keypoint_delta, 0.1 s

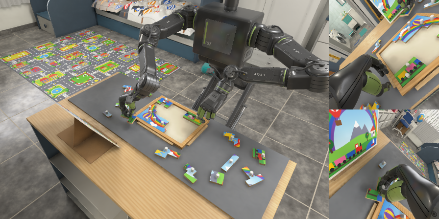R -146 664 748, -1 100 -1, -85 -1 52, 5, tips 15 36 124, 24 57 125, 6 56 126, -10 41 63, -21 39 57. L 199 660 725, 0 100 0, 77 0 64, 22, tips 15 -28 124, 24 -65 125, 7 -66 125, -10 -40 66, -21 -39 59. Base. Camera 732, 2 65 76, 100 -3 0

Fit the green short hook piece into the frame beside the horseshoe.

R524487513497500504502500494t500502499i500499500m500499500r500500500l501500501 L543500464494500507507500495t500500500i500500500m500500500r500500500l500500500
